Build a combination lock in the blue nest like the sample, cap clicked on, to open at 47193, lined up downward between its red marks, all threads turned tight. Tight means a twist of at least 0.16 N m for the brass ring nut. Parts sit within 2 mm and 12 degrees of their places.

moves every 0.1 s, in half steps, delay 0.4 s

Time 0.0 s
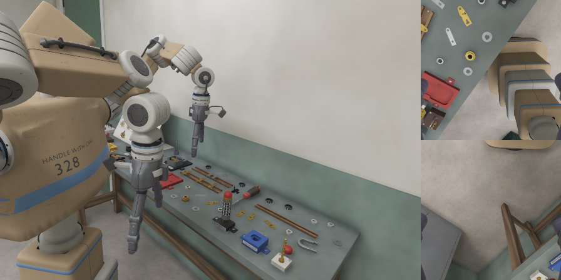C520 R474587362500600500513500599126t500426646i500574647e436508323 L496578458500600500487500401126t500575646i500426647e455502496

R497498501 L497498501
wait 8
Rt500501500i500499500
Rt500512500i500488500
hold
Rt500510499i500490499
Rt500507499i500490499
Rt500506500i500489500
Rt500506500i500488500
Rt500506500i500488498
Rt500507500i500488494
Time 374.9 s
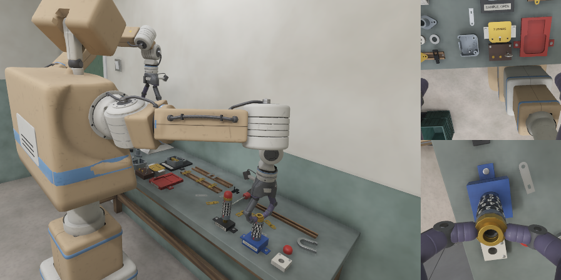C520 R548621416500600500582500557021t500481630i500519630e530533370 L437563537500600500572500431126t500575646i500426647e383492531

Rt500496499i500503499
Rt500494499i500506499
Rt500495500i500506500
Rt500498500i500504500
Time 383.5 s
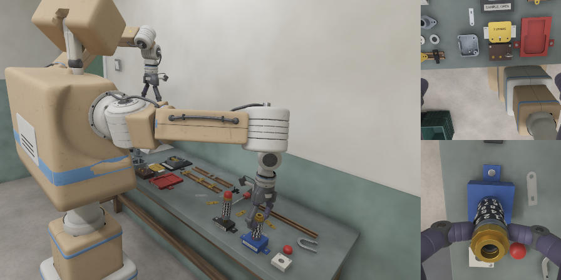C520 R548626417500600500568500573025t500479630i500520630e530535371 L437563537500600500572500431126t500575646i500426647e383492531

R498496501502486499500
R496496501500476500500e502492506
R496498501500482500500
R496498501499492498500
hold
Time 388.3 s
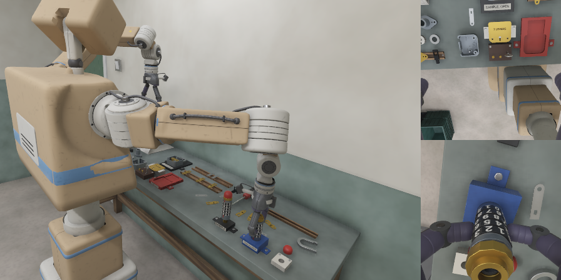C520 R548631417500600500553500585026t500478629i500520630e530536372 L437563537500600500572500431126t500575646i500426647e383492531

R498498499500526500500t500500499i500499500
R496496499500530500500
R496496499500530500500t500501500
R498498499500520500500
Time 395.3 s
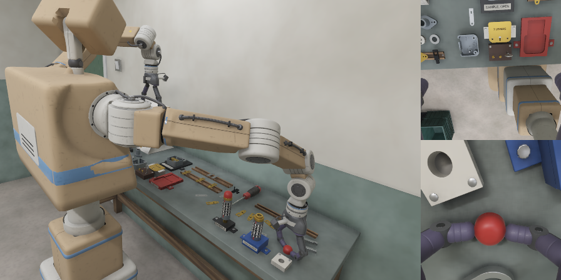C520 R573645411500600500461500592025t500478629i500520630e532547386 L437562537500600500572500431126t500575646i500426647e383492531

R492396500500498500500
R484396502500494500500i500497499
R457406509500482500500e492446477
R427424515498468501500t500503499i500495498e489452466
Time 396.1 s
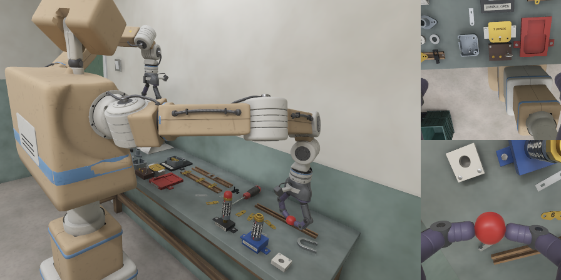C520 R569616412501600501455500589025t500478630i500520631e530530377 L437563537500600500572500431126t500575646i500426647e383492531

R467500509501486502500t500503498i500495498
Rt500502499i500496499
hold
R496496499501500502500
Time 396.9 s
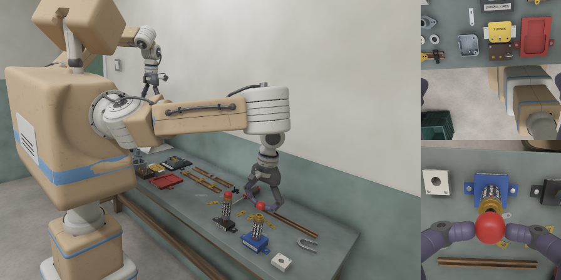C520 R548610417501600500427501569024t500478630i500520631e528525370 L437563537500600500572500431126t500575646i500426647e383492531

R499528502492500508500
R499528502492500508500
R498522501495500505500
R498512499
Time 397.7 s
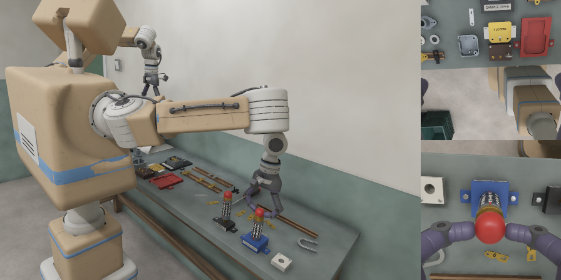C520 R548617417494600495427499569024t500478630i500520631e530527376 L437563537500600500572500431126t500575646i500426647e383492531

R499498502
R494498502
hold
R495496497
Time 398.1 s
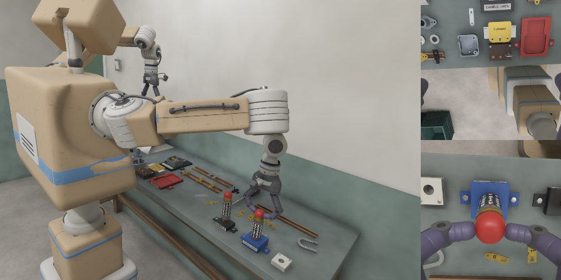C520 R548617417494600495427499569024t500478630i500520631e530528376 L437562537500600500572500431126t500575646i500426647e383492531

R495496497
R497498497
R499498498
R500496500498500501500
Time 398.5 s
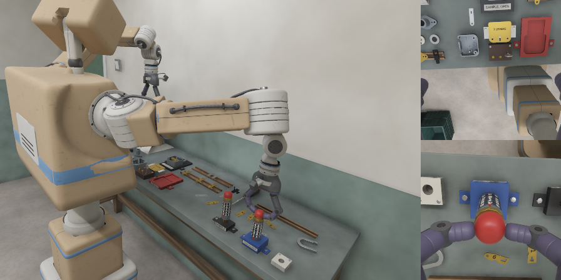C520 R548617417494600495427499569024t500478630i500520631e530528376 L437562537500600500572500431126t500575646i500426647e383492531

R497496503
hold
R496498499
hold
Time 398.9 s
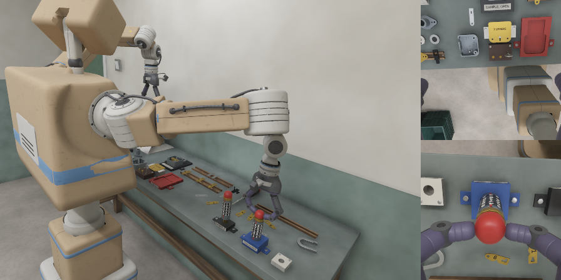C520 R548618417494600495428499569024t500478630i500520631e530528375 L437563537500600500572500431126t500575646i500426647e383492531

hold
hold
R496498499
R496502499
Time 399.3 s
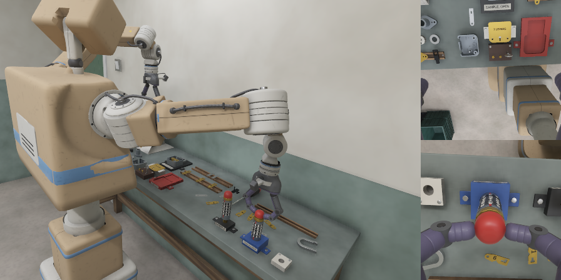C520 R548618417494600494427499569024t500478630i500520631e530528376 L437562537500600500572500431126t500575646i500426647e383492531

hold
R498498501
hold
hold
Ri500495497
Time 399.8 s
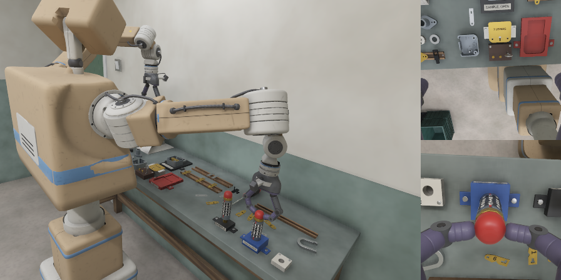C520 R548618417494600494427499569024t500478630i500520631e530528376 L437562537500600500572500431126t500575646i500426647e383492531

Rt500505498i500491495
Rt500509496i500486492
Rt500507497i500489495
hold
hold
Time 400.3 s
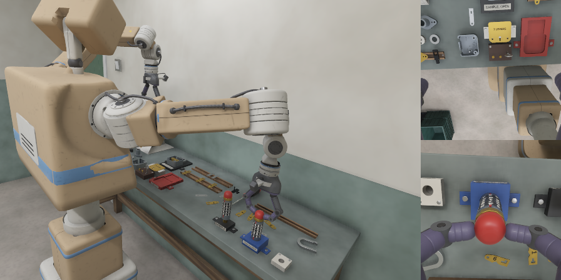C520 R548618417494600494427499569024t500478630i500519630e530528377 L437563537500600500572500431126t500575646i500426647e383492531

R496498499
R496502499
R496506499
R498508499t500507497i500488494
R498512499t500509497i500485493
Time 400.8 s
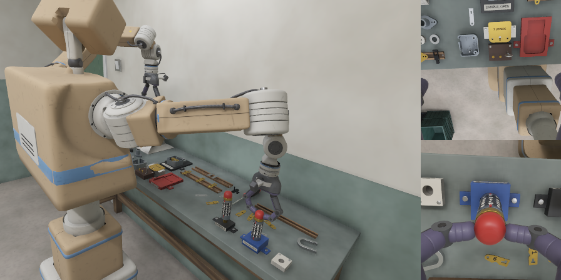C520 R548618417494600494427499569023t500479630i500519630e530528377 L437563537500600500572500431126t500575646i500426647e383492531

R496514501t500510497i500483493
R496516501t500511497i500482492
R498516499t500513496i500480491
Rt500514495i500478490
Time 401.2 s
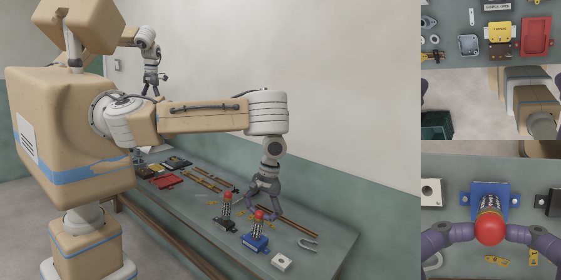C520 R548619417494600494427500569022t500479628i500519629e530529377 L437562537500600500572500431126t500575646i500426647e383492531

hold
hold
R495510497t500513496
R495504497
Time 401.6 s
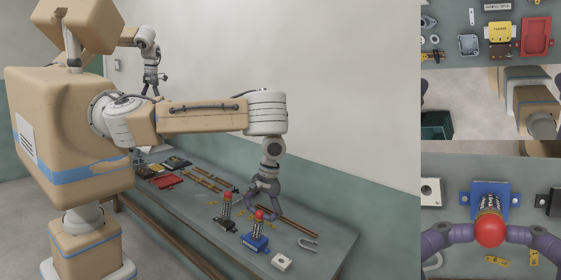C520 R548619417495600495428500569022t500480627i500518627e530529377 L437563537500600500572500431126t500575646i500426647e383492531

R496500499
R496496499
R496492499
R498488499
Rt500515493i500478488
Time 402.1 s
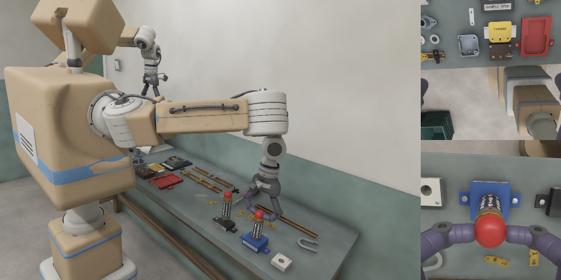C520 R548619417494600495427500569021t500480627i500518627e530529377 L437563537500600500572500431126t500575646i500426647e383492531

hold
R496496499
hold
hold
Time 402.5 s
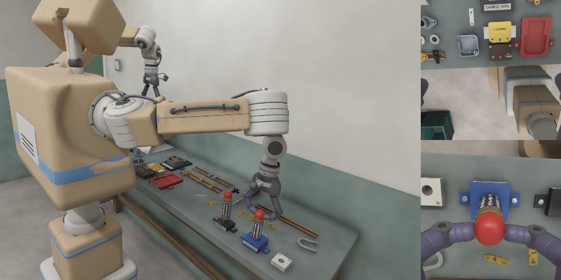C520 R548618417494600494427499569022t500479629i500518629e530528376 L437563537500600500572500431126t500575646i500426647e383492531

R496500499
R496504499
hold
hold
Rt500511494i500483491
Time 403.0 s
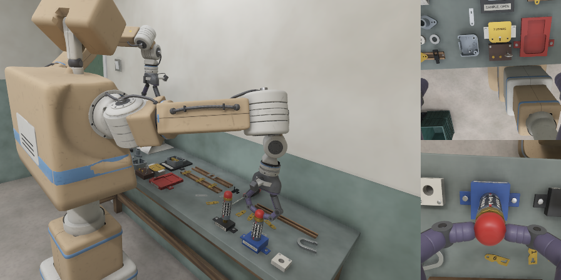C520 R548618417494600494427499569021t500480629i500518629e530528376 L437562537500600500572500431126t500575646i500426647e383492531

Rt500504498i500493498
Rt500499500i500501500
Rt500497500i500502500
Rt500495500i500504500
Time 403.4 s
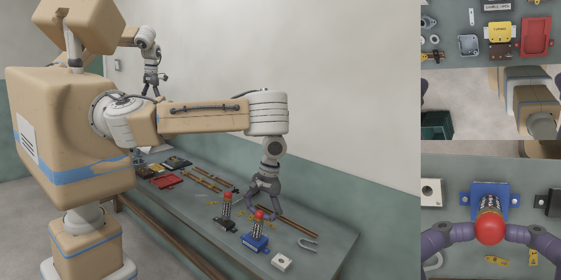C520 R548619417494600494427500569021t500480629i500518629e530529376 L437562537500600500572500431126t500575646i500426647e383492531

Rt500494500i500506500
Rt500496501i500506501
Rt500499501i500504501
hold
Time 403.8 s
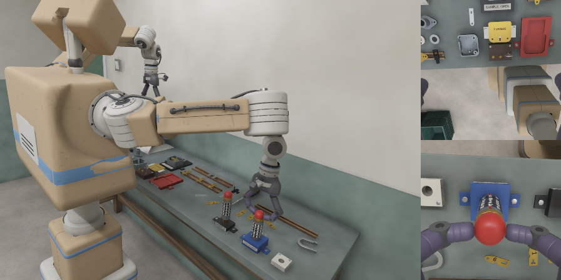C520 R548619417494600494427499569027t500477629i500520630e530529376 L437562537500600500572500431126t500575646i500426647e383492531

Rt500501500
hold
hold
hold
R496484499503500495500
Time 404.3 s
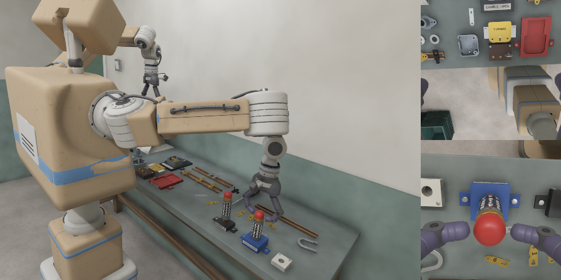C520 R548619417494600494427499569036t500473630i500526631e530529376 L437562537500600500572500431126t500575646i500426647e383492531

R496472499506500492500
R495466497508500492500
R495468497508500492500
R496480499
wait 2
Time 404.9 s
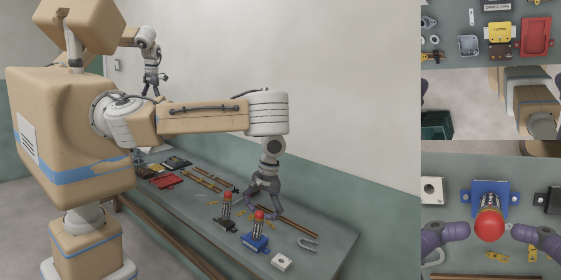C520 R548616417497600496427500569036t500473630i500526631e530528374 L437563537500600500572500431126t500575646i500426647e383492531

hold
Rt500505500i500495500
hold
Ri500495500
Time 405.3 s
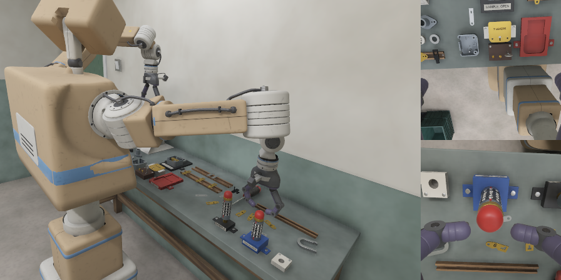C520 R547612417500600500427500569036t500473630i500526631e529527370 L437562537500600500572500431126t500575646i500426647e383492531

Rt500502500i500495500
Rt500502500i500495500
Rt500502500i500495500
Rt500503500i500495500
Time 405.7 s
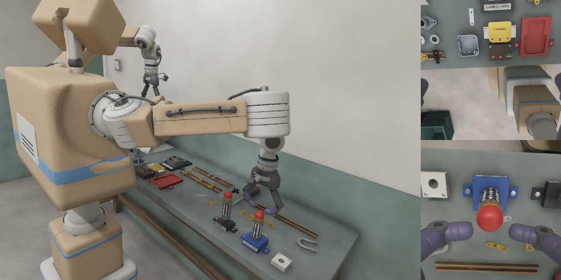C520 R547613417500600500427500569029t500477630i500523631e529527370 L437563537500600500572500431126t500575646i500426647e383492531

Rt500504500i500495500
Rt500504500i500495500
Rt500504500i500495500
Rt500504500i500495500
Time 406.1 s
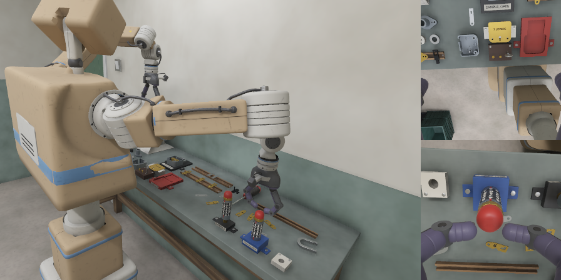C520 R547613417500600500427500569021t500479630i500518631e529527370 L437562537500600500572500431126t500575646i500426647e383492531

Rt500504500i500495500
Rt500504500i500495500
Rt500504500i500495500
Rt500504500
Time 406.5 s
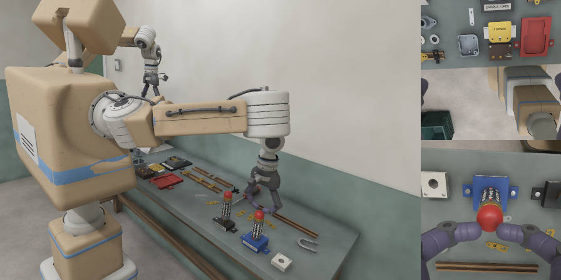C520 R547613417500600500427500569011t500484630i500512631e529527370 L437562537500600500572500431126t500575646i500426647e383492531

Rt500504500
Rt500504500
Rt500502500
Rt500502498i500495497
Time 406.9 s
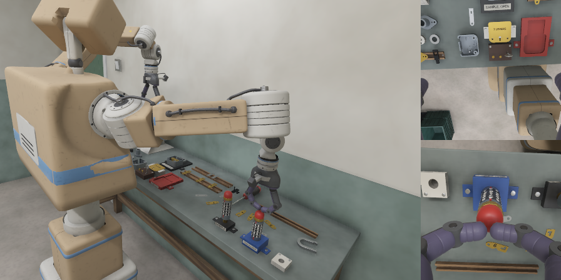C520 R547613417500600500427500569001t500489630i500506631e529527370 L437562537500600500572500431126t500575646i500426647e383492531

Ri500495497
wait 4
Rt500501499i500497498
hold
hold
R498500501
R498504499
R496508499
R496508499
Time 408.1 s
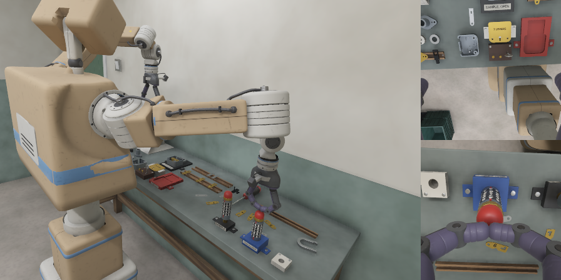C520 R547613417500600500427500569000t500491630i500504631e529527370 L437563537500600500572500431126t500575646i500426647e383492531

R496508499i500498499
R496512499t500506496i500490494
R498514499t500512493i500483488
R498516499t500514492i500480486
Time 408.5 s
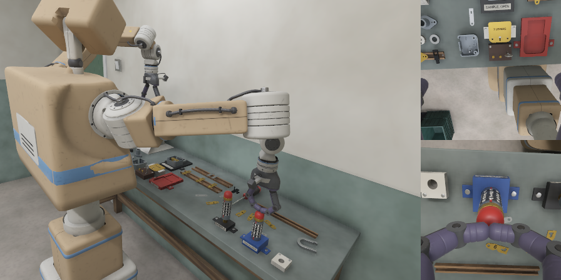C520 R548614417500600500427500569000t500491629i500504630e529528370 L437562537500600500572500431126t500575646i500426647e383492531

R497518497i500480487
R497520497
Rt500513494
R497520497i500480488
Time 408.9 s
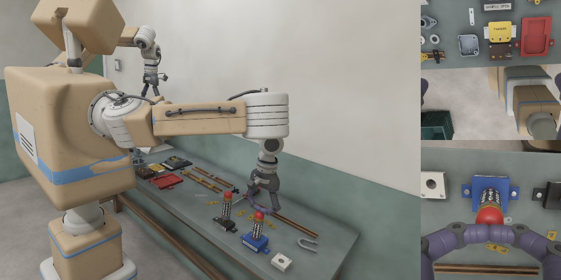C520 R548615417501600500427500569000t500492627i500503627e529528370 L437563537500600500572500431126t500575646i500426647e383492531

hold
hold
R497510497
R497500497
R497490497
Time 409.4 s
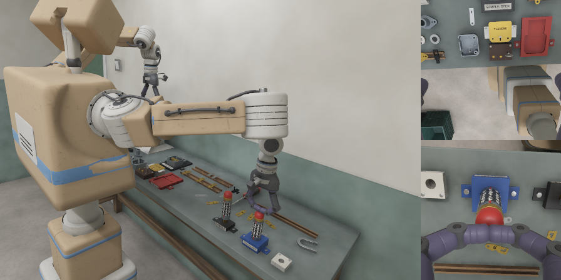C520 R547615417501600500427500569000t500492626i500503627e529528370 L437563537500600500572500431126t500575646i500426647e383492531

R495482497e498488501
R496482499t500513492i500479485e499488502
Rt500513491e500492506
hold
hold
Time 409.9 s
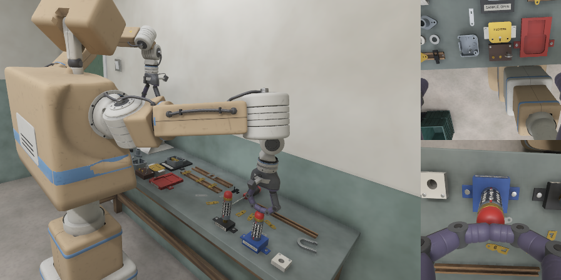C520 R548614417500600500427500569000t500493629i500503629e529528370 L437563537500600500572500431126t500575646i500426647e383492531

Ri500480485
Rt500505495i500489491
Rt500491501i500509499
Rt500481502i500522501
Rt500480503i500523502
